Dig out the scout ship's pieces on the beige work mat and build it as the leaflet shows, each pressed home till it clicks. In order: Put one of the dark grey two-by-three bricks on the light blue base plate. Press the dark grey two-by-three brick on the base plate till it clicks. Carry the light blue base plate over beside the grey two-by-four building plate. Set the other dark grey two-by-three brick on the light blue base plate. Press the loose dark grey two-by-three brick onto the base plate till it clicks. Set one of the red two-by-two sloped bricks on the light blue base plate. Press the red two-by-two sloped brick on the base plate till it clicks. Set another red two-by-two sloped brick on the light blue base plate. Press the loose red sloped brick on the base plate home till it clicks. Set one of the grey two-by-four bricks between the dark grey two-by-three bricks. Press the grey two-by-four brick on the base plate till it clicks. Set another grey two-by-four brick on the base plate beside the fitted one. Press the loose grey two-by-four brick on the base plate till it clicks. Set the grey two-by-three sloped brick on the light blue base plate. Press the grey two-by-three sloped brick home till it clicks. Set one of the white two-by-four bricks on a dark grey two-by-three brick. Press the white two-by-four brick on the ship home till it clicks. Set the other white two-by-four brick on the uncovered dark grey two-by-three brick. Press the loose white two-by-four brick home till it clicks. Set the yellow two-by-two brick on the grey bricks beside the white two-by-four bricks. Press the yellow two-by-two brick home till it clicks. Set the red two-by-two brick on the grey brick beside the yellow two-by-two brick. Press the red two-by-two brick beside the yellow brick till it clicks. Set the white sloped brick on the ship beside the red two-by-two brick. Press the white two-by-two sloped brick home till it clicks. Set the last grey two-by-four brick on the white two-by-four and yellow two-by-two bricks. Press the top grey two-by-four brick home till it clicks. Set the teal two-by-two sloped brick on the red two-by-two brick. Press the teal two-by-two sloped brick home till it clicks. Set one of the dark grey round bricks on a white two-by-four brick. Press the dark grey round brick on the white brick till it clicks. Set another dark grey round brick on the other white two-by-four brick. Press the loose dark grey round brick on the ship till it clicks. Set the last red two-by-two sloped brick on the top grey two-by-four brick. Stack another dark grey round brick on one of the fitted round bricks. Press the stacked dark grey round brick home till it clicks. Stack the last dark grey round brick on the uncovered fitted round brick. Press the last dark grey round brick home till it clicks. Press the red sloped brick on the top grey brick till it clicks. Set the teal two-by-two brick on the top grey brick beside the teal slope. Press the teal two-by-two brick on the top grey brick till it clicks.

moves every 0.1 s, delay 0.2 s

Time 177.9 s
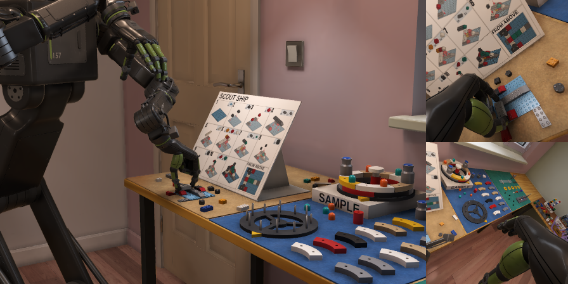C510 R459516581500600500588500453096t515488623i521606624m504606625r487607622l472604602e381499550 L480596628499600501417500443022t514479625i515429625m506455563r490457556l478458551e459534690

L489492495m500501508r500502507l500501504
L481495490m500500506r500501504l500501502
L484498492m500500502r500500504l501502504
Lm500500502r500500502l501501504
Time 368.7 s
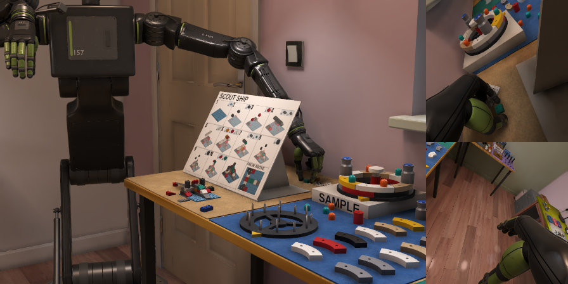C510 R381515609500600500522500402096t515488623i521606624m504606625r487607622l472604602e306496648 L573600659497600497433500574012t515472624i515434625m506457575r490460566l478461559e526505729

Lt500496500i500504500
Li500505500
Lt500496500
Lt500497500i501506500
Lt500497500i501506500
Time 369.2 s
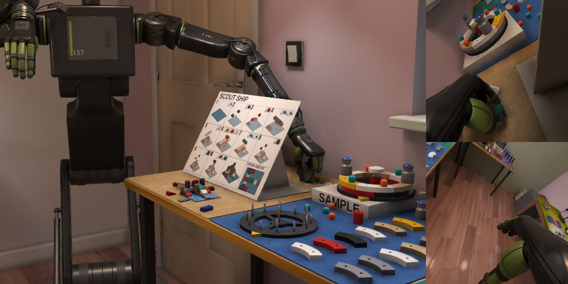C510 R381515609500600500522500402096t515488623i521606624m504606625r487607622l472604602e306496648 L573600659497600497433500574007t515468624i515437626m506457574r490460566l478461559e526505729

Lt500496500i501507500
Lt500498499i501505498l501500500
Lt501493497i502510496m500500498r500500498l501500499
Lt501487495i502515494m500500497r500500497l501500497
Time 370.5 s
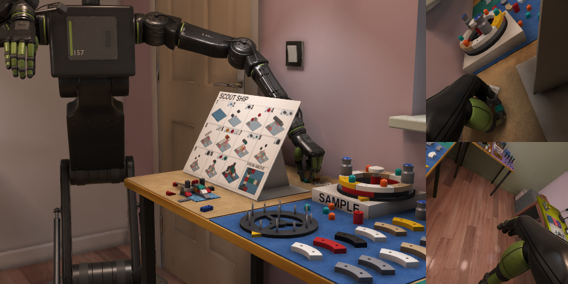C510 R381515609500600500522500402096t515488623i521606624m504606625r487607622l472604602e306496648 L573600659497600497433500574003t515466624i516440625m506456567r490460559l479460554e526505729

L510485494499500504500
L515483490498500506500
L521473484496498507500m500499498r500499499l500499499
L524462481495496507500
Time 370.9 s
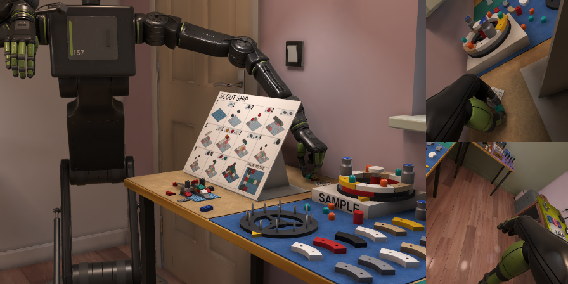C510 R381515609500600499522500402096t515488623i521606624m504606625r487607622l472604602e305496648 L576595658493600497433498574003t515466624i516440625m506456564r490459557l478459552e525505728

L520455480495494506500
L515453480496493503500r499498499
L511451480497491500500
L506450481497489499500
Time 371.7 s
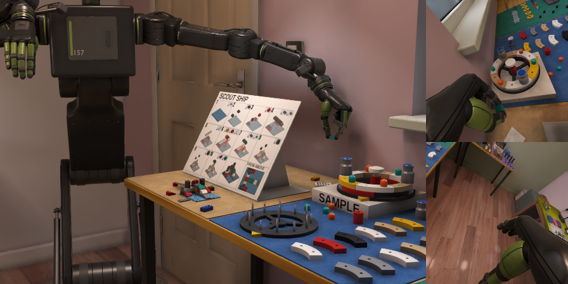C510 R381515609500600500522500402096t515488623i521606624m504606625r487607622l472604602e305496648 L588559639488598482417500556003t515466624i516440625m506455563r490457556l478458551e526493719

L481458478499483496500e499479488
L476463479499482495500
L471470481500481496500
L467477481500482497500
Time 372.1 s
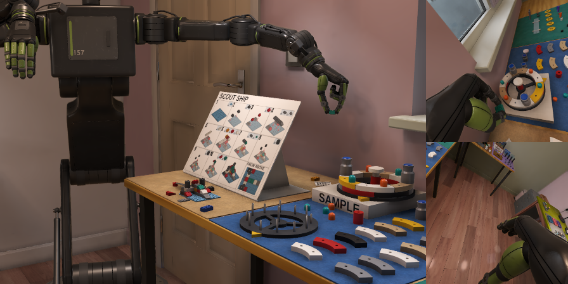C510 R381515609500600500522500402096t515488623i521606624m504606625r487607622l472604602e305496648 L583540629498598479406506535003t515466624i516440625m506455563r490457556l478458551e526485717

L461485482500482497500
L456493484500482497500
L451501486501483498500e485497470
L449509488501483500500e482500469
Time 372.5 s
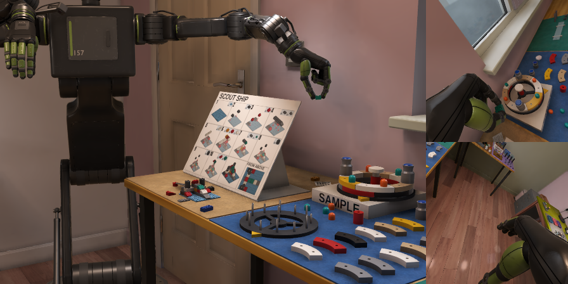C510 R381515609500600500522500402096t515488623i521606624m504606625r487607622l472604602e305496648 L568532620509598480401511508003t515466624i516440625m506455563r490457556l478458551e522482707

L449515490500484500500e481504470
L450521493501486501500e480509470
L453523495501488501500e480509474
L454527498500489502500e480512474
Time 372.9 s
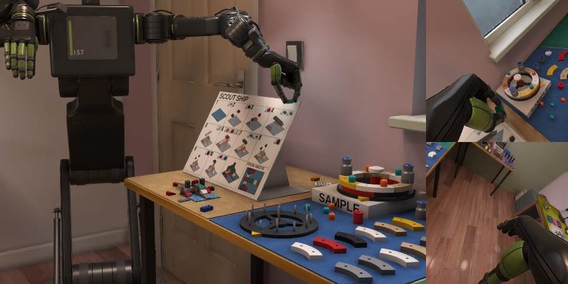C510 R381515609500600500522500402096t515488623i521606624m504606625r487607622l472604602e305496648 L547537615515597483402512484003t515466624i516440625m506455563r490457556l478458551e515483695

L456529499500490502500e480512478
L457531500500490502500
L458533502500491502500
L460534503500492503500
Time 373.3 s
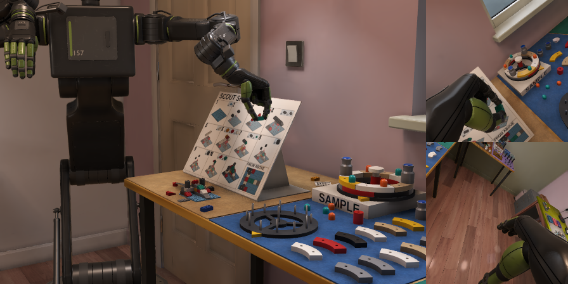C510 R381515609500600499522500402096t515488623i521606624m504606625r487607622l472604602e306496648 L528549613515598486406510469003t515466624i516440625m506455563r490457556l478458551e507488685

L461534505500493503500
L462535506501493503500
L464536508501493504500e478520488
L466538510501493505500e479520490
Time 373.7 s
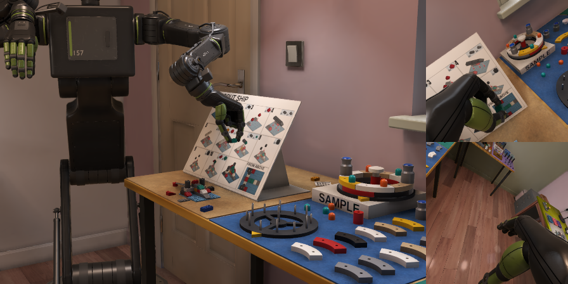C510 R381515609500600500522500402096t515488623i521606624m504606625r487607622l472604602e305496648 L510565614513598488410507457003t515466624i516440625m506455563r490457556l478458551e499498679

L468538513502493505500
L471535515504494506500
L480526515505495506500
L489516514504496505500
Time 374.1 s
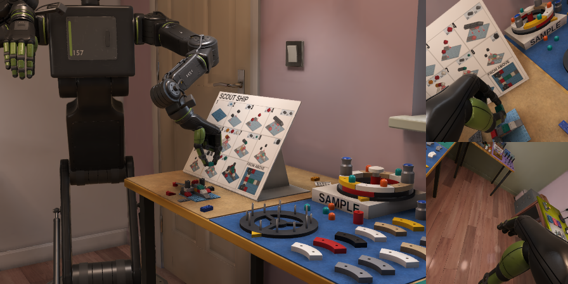C510 R381515609500600500522500402096t515488623i521606624m504606625r487607622l472604602e305496648 L495582619508599492415502448003t515466624i516440625m506455563r490457556l478458551e491507676

L495507508
hold
hold
Lt502486495i502513496
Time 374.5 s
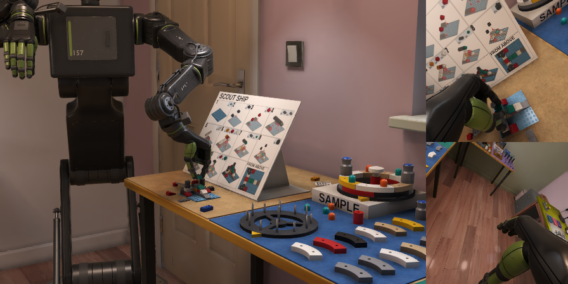C510 R381515609500600500522500402096t515488623i521606624m504606625r487607622l472604602e305496648 L490589623502600497417500444003t515466624i516440625m506455563r490457556l478458551e490510677

hold
L501498501
hold
L501498501
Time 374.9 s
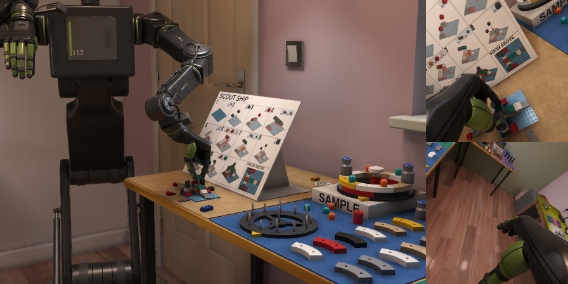C510 R381515609500600500522500402096t515488623i521606624m504606625r487607622l472604602e305496648 L490588623502600497417500444003t516465624i515440626m506455563r490457556l478458551e490510677

hold
hold
L500504501501502499500
L499508501502504498500
L498507501
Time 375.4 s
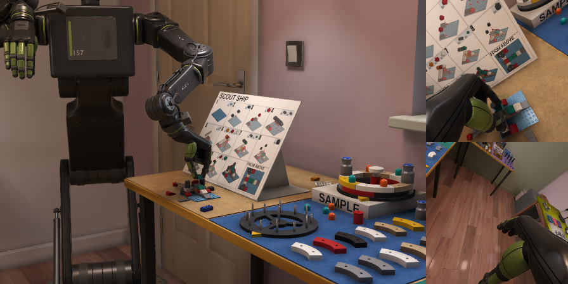C510 R381515609500600500522500402096t515488623i521606624m504606625r487607622l472604602e305496648 L490588623502600497417500444003t516465623i515440626m506455563r490457556l478458551e489510677

L499504502
L499503503
L499502503
L499501502
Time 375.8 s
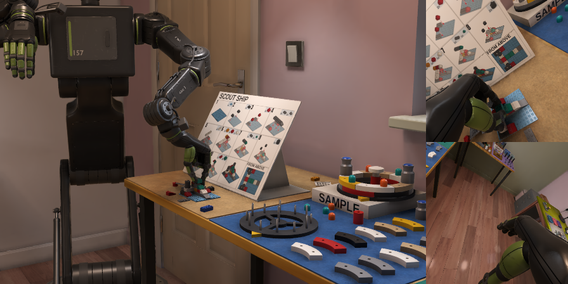C510 R380515609500600500522500402096t515488623i521606624m504606625r487607622l472604602e305496648 L490592623504600499415503447003t516465623i515440626m506455563r490457556l478458551e487512676

hold
hold
L500500501
hold
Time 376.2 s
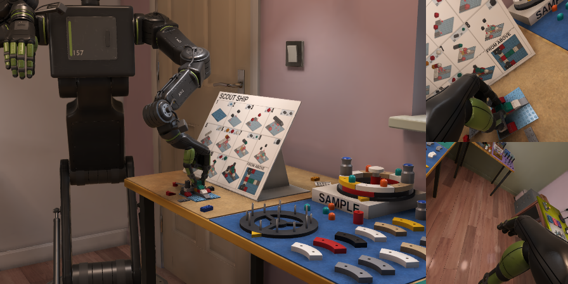C510 R381515609500600500522500402096t515488623i521606624m504606625r487607622l472604602e305496648 L490592623504600499415502447003t516465623i515439626m506455563r490457556l478458551e487512676

L500500501
Lt501488496
hold
hold
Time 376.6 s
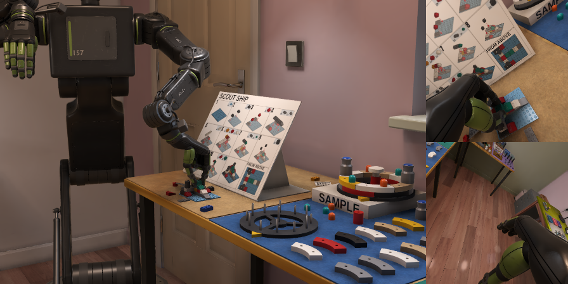C510 R380515609500600500522500402096t515488623i521606624m504606625r487607622l472604602e305496648 L490592623504600499415503447003t516465623i515439626m506455563r490457556l478458551e487512676

L500499501t500494498i501507498
L500498501t501500500i500501500
Lt500502500i500498500
Lt500504500i499496500
L500497501
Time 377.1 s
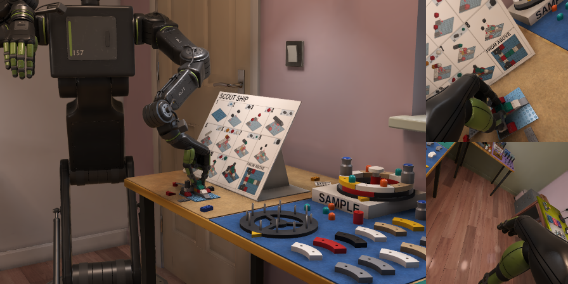C510 R381515609500600500522500402096t515488623i521606624m504606625r487607622l472604602e305496648 L490592623504600499415502447005t516466624i515439626m506455563r490457556l478458551e487512676

L500495501
L501492501501500502500m500501505r500502504l500502504
L500491501502500504500t499501501m500501504l500501503
L494493499t499502501m500501508r500502507l501502506
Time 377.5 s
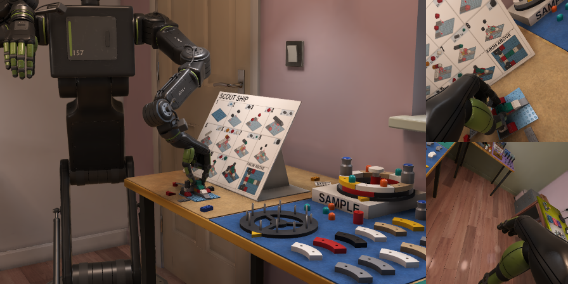C510 R381515609500600500522500402096t515488623i521606624m504606625r487607622l472604602e305496648 L490591623503600499415502447010t516469624i515435626m506455563r490457556l478458551e488511676

L489495497i500500499m500500505r500500504
L491497497t500501500m500500503r500500503l500500503
Lm500500502r500500502l500500502
Lm500500502r500500502
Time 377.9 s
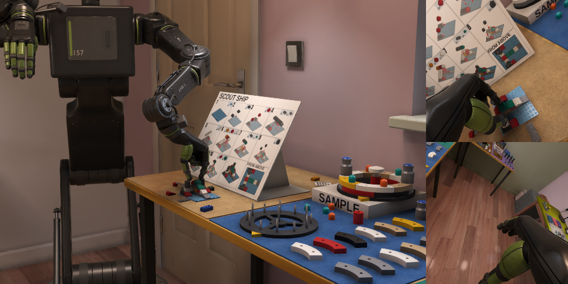C510 R381515609500600500522500402096t515488623i521606624m504606625r487607622l472604602e305496648 L487589622500600500415500447011t515471624i515435625m506457570r490459562l479461557e486511675

Lr500500502
Lm500500502r500500502l501500501
Lm500500502
L499500501r500501501
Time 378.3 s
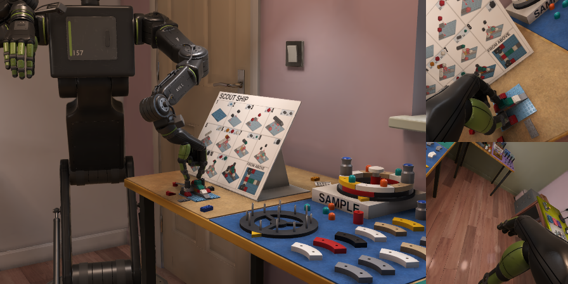C510 R381515609500600500522500402096t515488623i521606624m504606625r487607622l472604602e305496648 L486589622500600500415500447011t515471624i515434625m507457572r490459565l478461558e486511675

L499501501
L499502501
L499502501
L499502501
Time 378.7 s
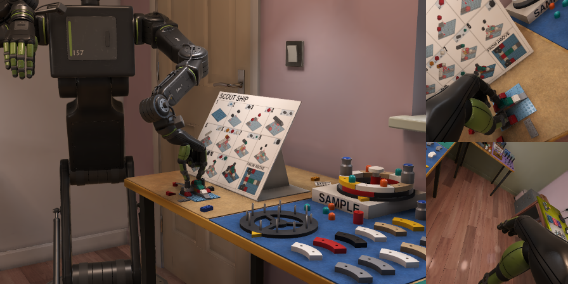C510 R380515609500600500522500402096t515488623i521606624m504606625r487607622l472604602e305496648 L486589622500600500415501447011t515471624i515435625m507457574r490460566l479460559e486511675

L499502502
L499505502
L498511500i500501501
L496516499
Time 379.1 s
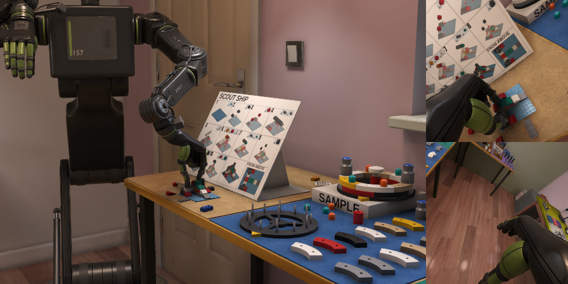C510 R380515609500600500522500402096t515488623i521606624m504606625r487607622l472604602e306496648 L486590622501600500415501447011t515471624i515435625m507457574r490460566l479460559e485512675

L496520500500501502500
L496523502
L497523505
L498518506i501503500e505503504
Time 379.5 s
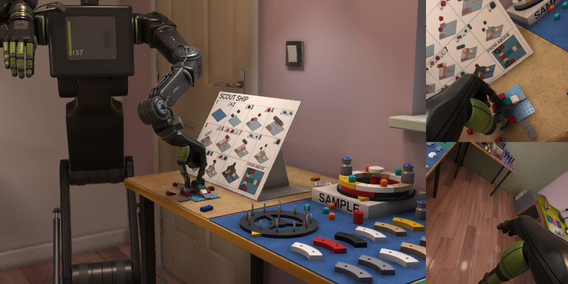C510 R380515609500600499522499402096t515488623i521606624m504606625r487607622l472604602e306496648 L486590621503600501415503447011t515471624i515434625m507457574r490460566l479460559e482513674

L499508505
L498501503i500500501
L498495503
L498493503
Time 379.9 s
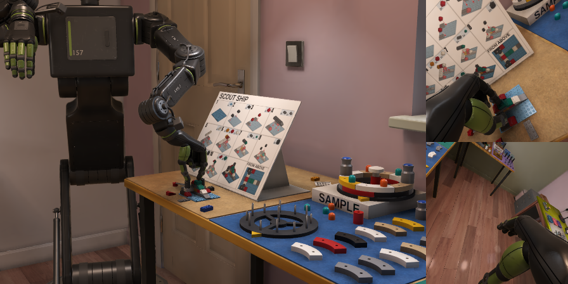C510 R381515608500600500522500402096t515488623i521606624m504606625r487607622l472604602e306496648 L487590622502600501415502447010t515471624i516436625m507457574r490460566l479460559e485511674

hold
Li500499500
hold
hold
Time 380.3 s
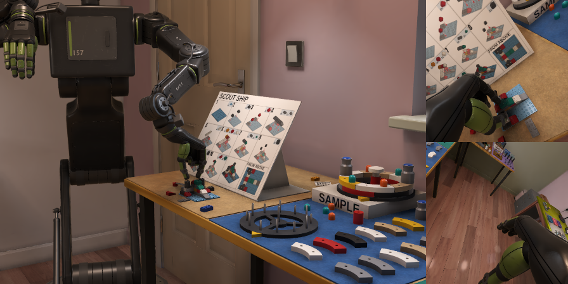C510 R380515609500600499522500402096t515488623i521606624m504606625r487607622l472604602e305496648 L486588622500600500415500447010t515471624i515436626m507457574r490460566l479460559e487510675

hold
hold
hold
hold
L508500504499496500500
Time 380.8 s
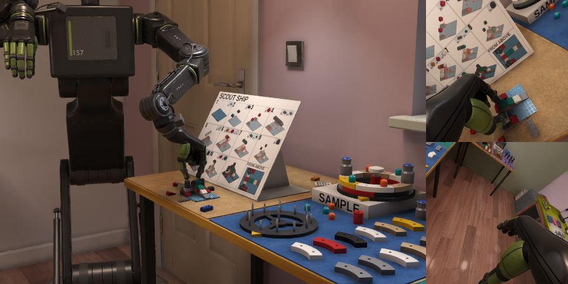C510 R381515609500600500522500402096t515488623i521606624m504606625r487607622l472604602e305496648 L486588622500600500415500447011t515471624i515435626m507457574r490460566l479460559e487510675

L514501506499492500500
L511504505500494500500
L504507502
L500507501
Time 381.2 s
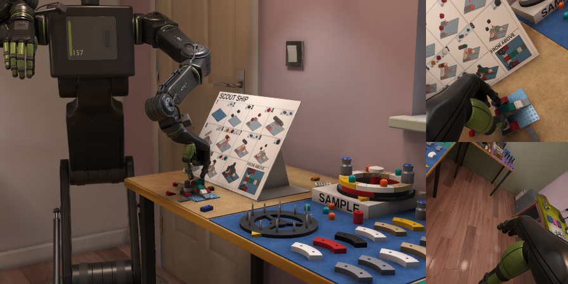C510 R381515609500600500522500402096t515488623i521606624m504606625r487607622l472604602e305496648 L490589623500600500419500441011t515471624i515435626m507457574r490460566l479460559e488511676

L499505501
hold
L500500501
hold
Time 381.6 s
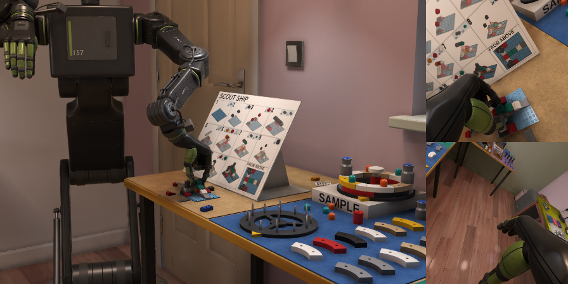C510 R380515609500600500522500402096t515488623i521606624m504606625r487607622l472604602e305496648 L490592623500600500419500441011t515471624i515435626m507457574r490460566l479460559e486512676

hold
Lt500495500i500507499
hold
Li500506500
Lt500500499i500501500
Lt500495498i501505498r500500499
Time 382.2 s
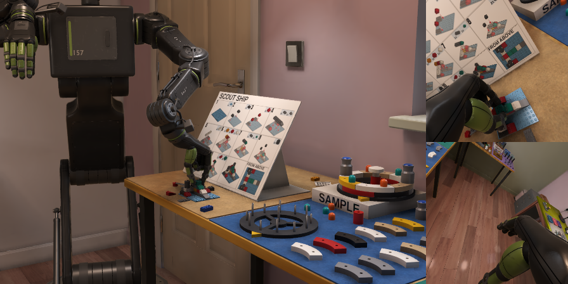C510 R381515609500600500522500402096t515488623i521606624m504606625r487607622l472604602e305496648 L490592623500600500419500441005t515468624i515440625m507457574r490460566l479460559e486512676

Lt501489497i502510496m500500497r500500497l500500498
Lt501485496i502513495
Lm500500497r500500497l501500497
Lm500500497r500500497
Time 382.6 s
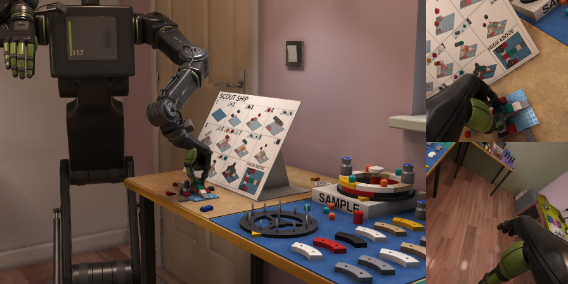C510 R381515609500600500522500402096t515488623i521606624m504606625r487607622l472604602e305496648 L490592623500600500419500441004t515467624i516441625m507456573r490460564l479460558e486512676

Lm500500497l501499498
Lt502487496m500500497r500500497l500500498
Lm500500497l500500498
L499498501499502496500m500500497r500499497l500500498
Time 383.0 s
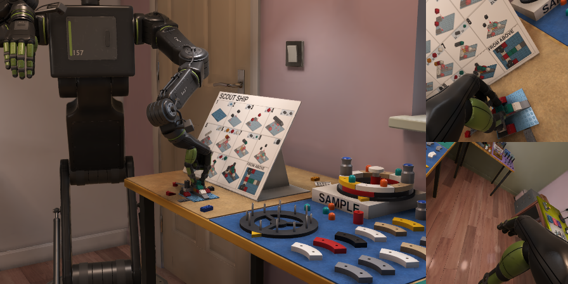C510 R381515609500600500522500402096t515488623i521606624m504606625r487607622l472604602e305496648 L490592623500600500419500441003t515467624i516441625m507456569r490460561l479460555e486512676

L499497501497504493500
L498497501496505491500m500500497r500499498l500499498
L498498502496505492500
L498500502498503495500t501492498i501508498m500499498r500499498
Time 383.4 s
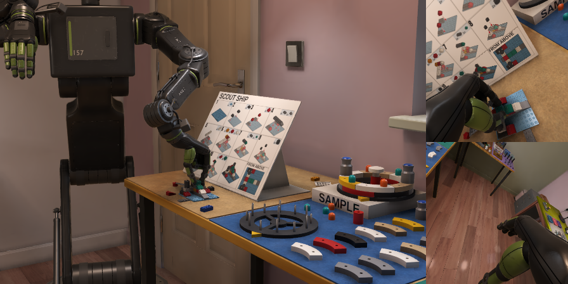C510 R381515609500600500522500402096t515488623i521606624m504606625r487607622l472604602e305496648 L490592623505600498417503444003t515467624i516441625m507456566r490459558l479460553e486512676

hold
hold
Lt501492497i502510496r499499500
L500500501500501500500t501491497i502512496l500499500
